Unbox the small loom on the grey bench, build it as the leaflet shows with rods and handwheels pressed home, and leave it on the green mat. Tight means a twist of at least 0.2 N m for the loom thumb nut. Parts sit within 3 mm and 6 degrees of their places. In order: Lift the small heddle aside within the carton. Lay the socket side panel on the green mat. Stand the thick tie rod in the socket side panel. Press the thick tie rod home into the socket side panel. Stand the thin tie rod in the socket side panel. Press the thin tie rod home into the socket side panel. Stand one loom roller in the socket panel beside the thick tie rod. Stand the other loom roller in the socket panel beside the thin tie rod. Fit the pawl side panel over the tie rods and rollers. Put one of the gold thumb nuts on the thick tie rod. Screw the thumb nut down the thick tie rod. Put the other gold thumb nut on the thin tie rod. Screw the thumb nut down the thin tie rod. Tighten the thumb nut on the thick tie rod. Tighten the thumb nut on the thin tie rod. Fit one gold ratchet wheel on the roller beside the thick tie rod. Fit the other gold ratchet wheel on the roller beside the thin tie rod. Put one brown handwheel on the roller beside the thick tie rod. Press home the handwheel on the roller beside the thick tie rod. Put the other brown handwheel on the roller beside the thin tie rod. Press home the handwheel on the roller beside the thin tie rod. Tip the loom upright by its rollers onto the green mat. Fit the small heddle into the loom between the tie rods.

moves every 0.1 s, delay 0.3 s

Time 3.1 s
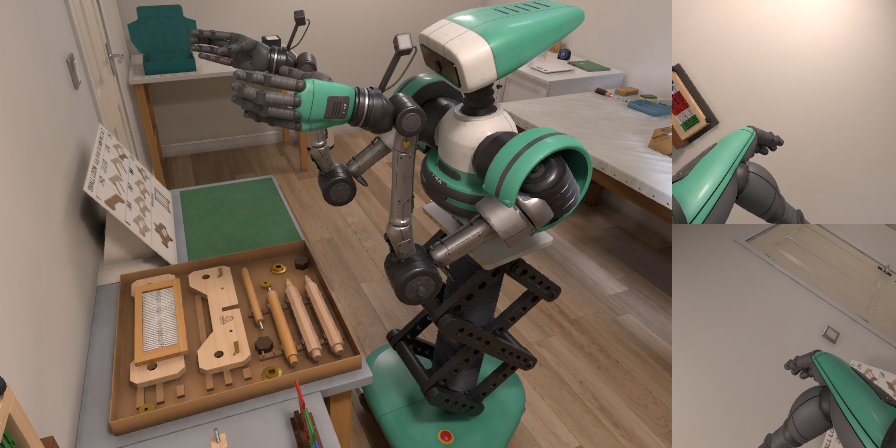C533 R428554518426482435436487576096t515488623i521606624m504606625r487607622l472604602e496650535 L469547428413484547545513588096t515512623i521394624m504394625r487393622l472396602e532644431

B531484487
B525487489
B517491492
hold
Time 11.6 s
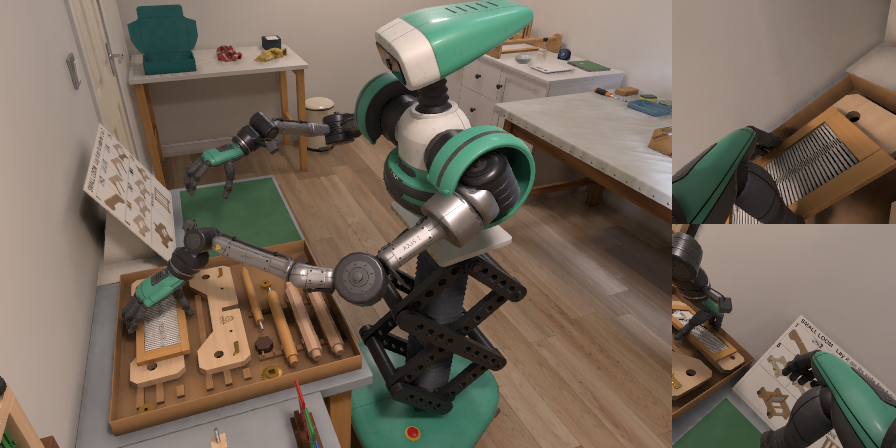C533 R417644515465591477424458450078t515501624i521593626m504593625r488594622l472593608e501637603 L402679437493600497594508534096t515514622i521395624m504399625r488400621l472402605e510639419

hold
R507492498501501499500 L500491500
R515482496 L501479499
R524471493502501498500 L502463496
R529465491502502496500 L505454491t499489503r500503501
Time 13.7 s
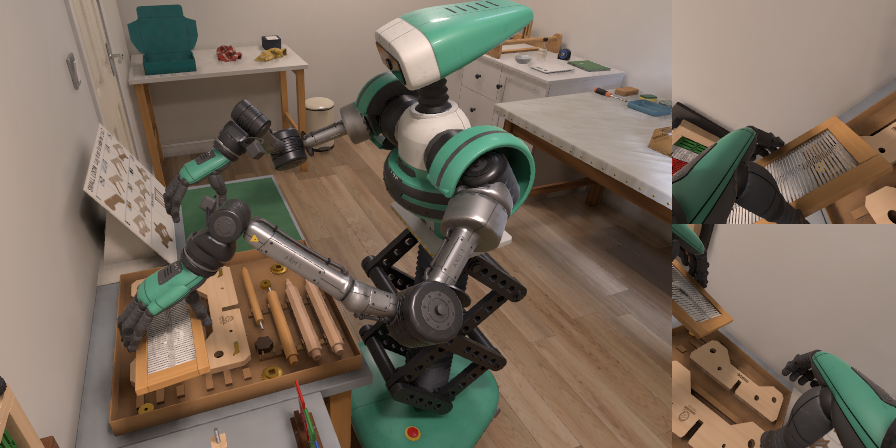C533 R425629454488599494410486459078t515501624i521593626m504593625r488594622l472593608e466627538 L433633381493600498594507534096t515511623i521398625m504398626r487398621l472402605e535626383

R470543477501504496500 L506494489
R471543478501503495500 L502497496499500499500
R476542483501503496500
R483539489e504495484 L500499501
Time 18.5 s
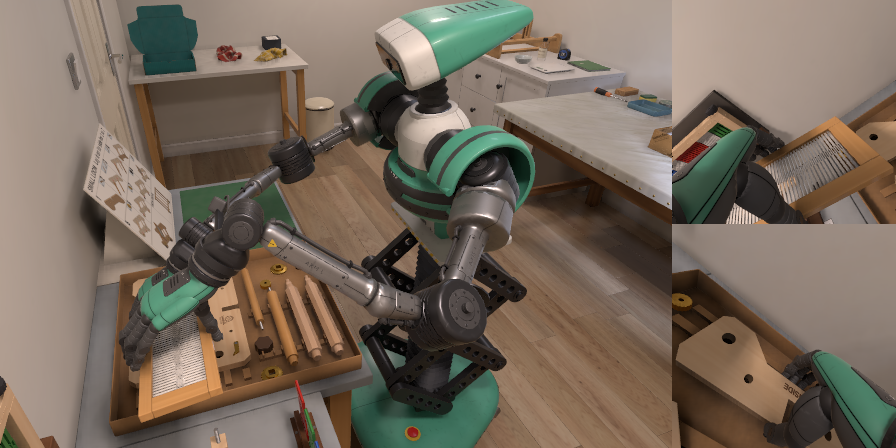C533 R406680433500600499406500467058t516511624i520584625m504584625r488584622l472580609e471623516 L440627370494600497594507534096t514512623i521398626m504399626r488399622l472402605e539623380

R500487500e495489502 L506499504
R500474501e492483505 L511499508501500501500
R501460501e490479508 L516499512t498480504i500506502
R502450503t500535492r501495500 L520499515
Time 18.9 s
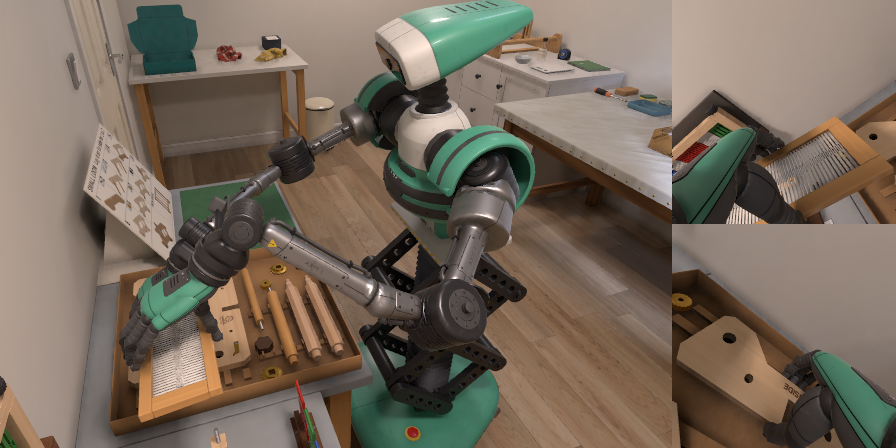C533 R406680433500600499406500467058t516511624i521584625m504584625r487583621l472579609e470621517 L440627370494600497594507534096t514512623i521398626m504399626r488399622l472402605e540624380

R503445507501499500500 L525499519501501500500
R504443510501498500500 L529498522502501501500
R504443513500498500500 L533500526503500501500
R505443515500498500500 L535500528503500501500
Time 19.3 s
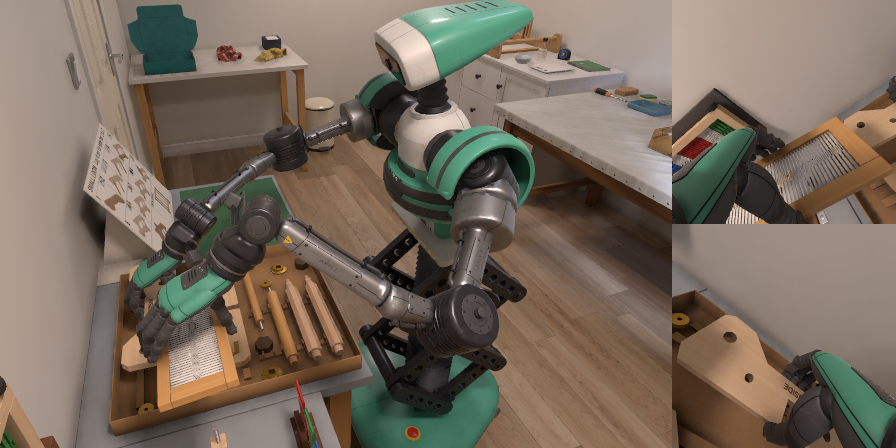C533 R406664434500600499406500467058t516511625i521584625m504584625r488583622l472579609e466613521 L446628375493600498594507534096t514512623i521399626m504399626r488399622l472402605e546626378

R505443516500498500500e494476517 L533500532
R505443516501498500500e496473514 L529499536502501501500
R505444516500498500500e497474512 L522499540503501501500
R505446518500498500500t499535492e498478513 L514500543
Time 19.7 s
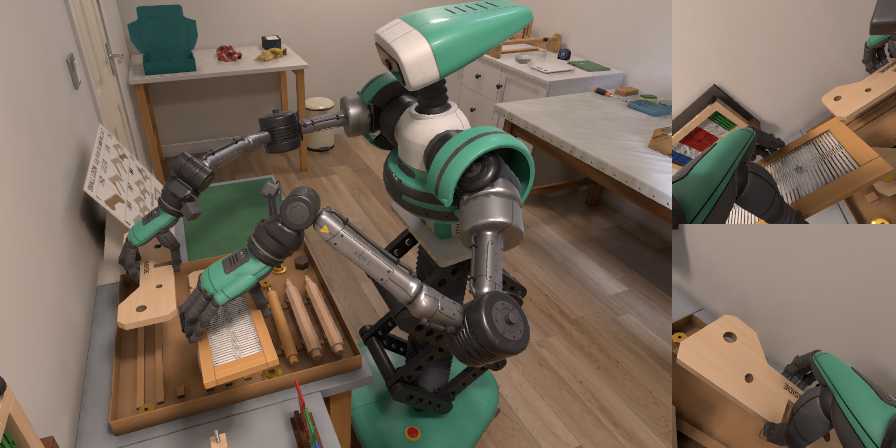C533 R408641439500600499407500464058t516511625i521584625m504584625r488583622l472579609e463605528 L459628386491600501594508534096t514512623i521399626m504399626r488399622l472402605e558626375

R507448524500498500500e497479517 L503499545503500501500
R508453531501498500500e497482523 L494499545503500501500
R510460539501498500500e497487532 L487499544503500501500i499504501r501508502
R512469545500498499500e497493539 L482499543502501501500
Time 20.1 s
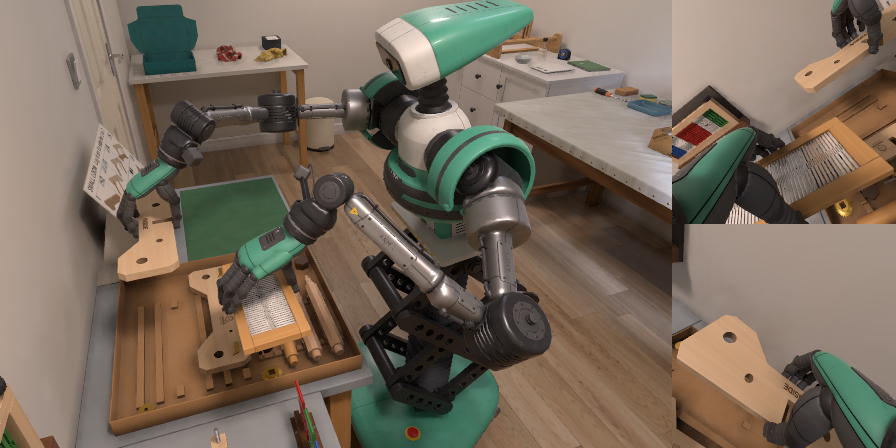C533 R410619446500600499408499461058t516511624i521584625m504584625r488584622l472579609e462595534 L467627402489599504594509534096t514512623i521399626m504399626r488399622l472402605e558628376

R514480551500498499500e498500546 L480499542502501501500
R515489554500498499500e501506551 L479499541503501501500t499479504m501511501r501507501
R516496556501498500500e504509551 L479498540503500502500
R516499556501498500500e508508551 L479499540502500502500
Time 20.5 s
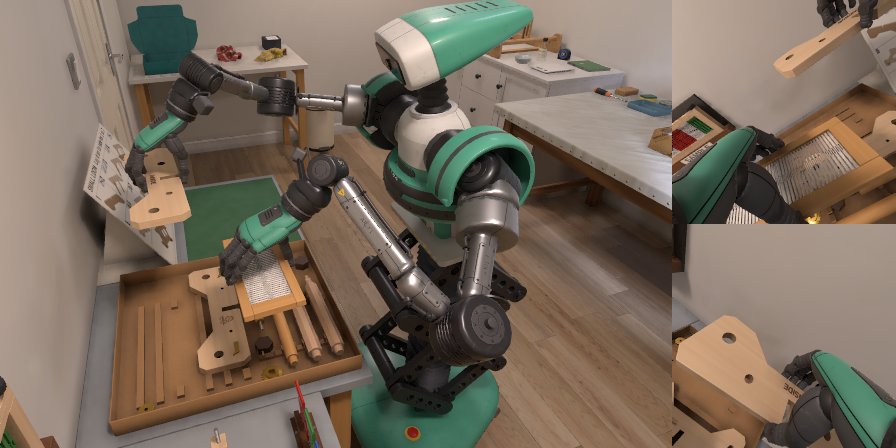C533 R414604462500600499409499459058t515511624i521584625m504584625r488584622l472579609e461592549 L461627420487599507594509533096t514512623i521399626m504399626r488399623l472402605e543632382

R516500556501497499500e512508551 L478501540502500502500
R516499556500497499500 L476504538503501502500
R516500556500498499500 L472508534
R515501556500498499500 L469511529502500502500
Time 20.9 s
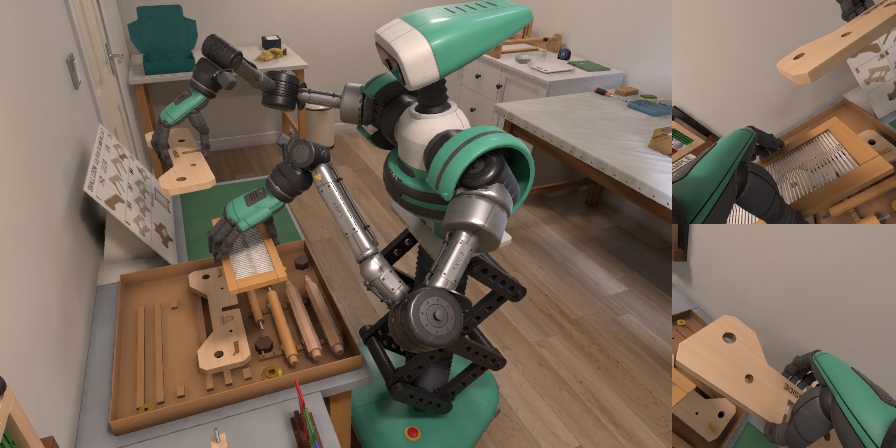C533 R421602485499600499410499456058t515511624i521584625m504584625r488584622l472579609e464595570 L452627437486598510594510534096t514511623i521399626m504399626r488399623l472402605e528633390

R515504555 L466516524503500502500
R515509554500498499500 L465520518503500502500
R515518551501498499500 L464523511503500502500
R513528547501498499500 L464525506502500502500
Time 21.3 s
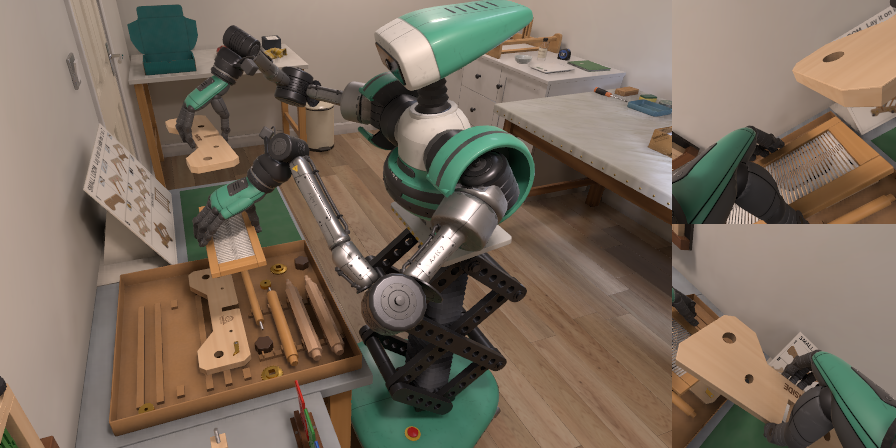C533 R427603507499600499412499453058t515511624i521584625m504584625r488584622l472579609e473599590 L440631450484598514594511533096t514511623i520399626m504399626r488399623l472402605e519634400

R511538538500498499500 L464527501502500502500e495504510
R508545530500498500500 L464529499502501502500e495503509
R507550523500498500500 L463529497503500503500e495503511
R505553518500497500500 L463529497503500503500
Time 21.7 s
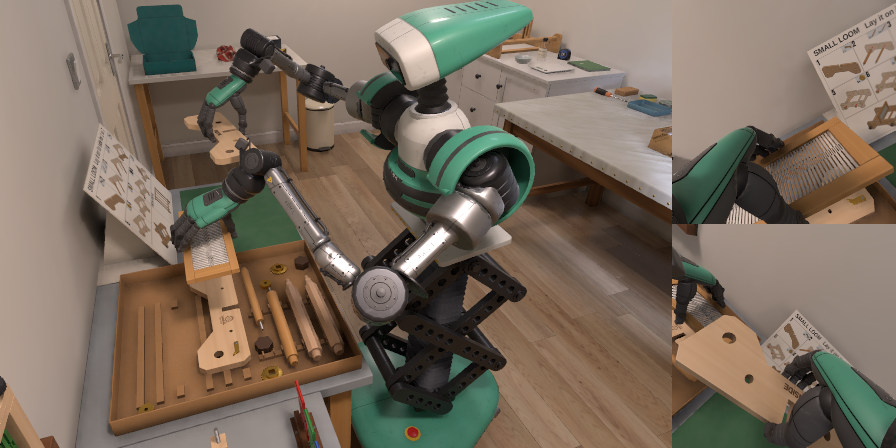C533 R433611527500600499413500451058t515511624i521584625m504584625r488584622l472579609e492601609 L425641455483597517594511533096t514511623i520399626m504399626r488399623l472402605e516636406

R504554515 L464528497503500502500
R504555514500498500500 L465529498502500502500
R505554514500498500500 L467529498502500502500
R505554514500498500500 L472529498502500502500
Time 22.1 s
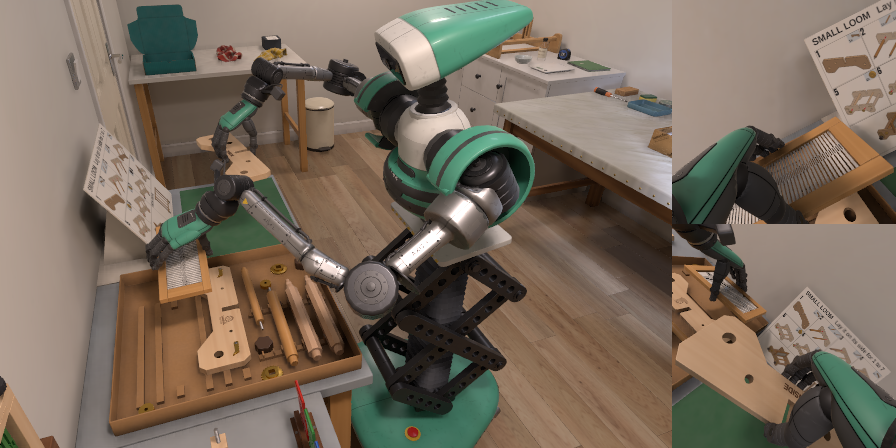C533 R435632536500600499415500448058t515511624i521584625m504584625r488584622l472579609e507598617 L410653455480596520594512533096t514511623i520399626m504399626r488399623l472402605e513637412

R505554514500498500500 L481529497
R504553513 L490528498501499502500
R503549510500499500500 L496525498
R502543506500499500500 L499520499
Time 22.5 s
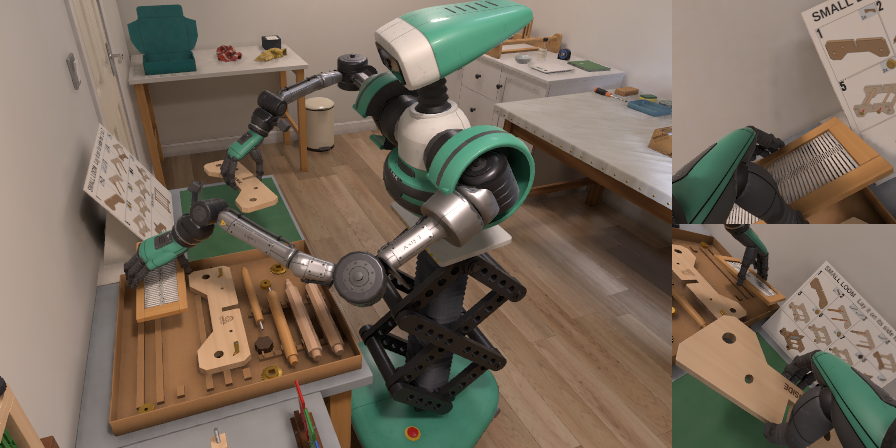C533 R437655542500600499416500445058t515511624i521584625m504584625r488584622l472579609e513596619 L398665455480595523594512533096t514511623i520399626m504399626r488399623l472402605e509637419

R502532502 L500515499
R501522500 L501510499
R501510500 L501505499
R500502500
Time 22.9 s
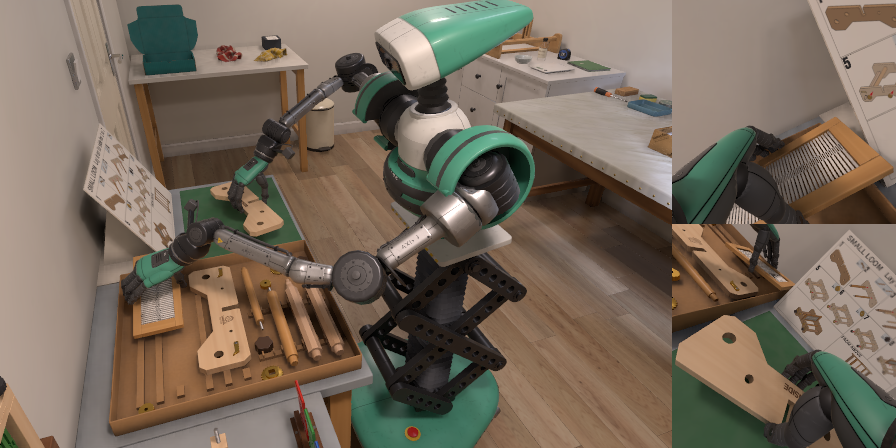C533 R438675545501600499417500444058t515511624i521583625m504584625r488584622l472579609e511598618 L396675454478595523593513533096t514511623i520399626m504399626r488399623l472402605e510640421

hold
hold
hold
Lt499485503i500503501m501509500r500505501
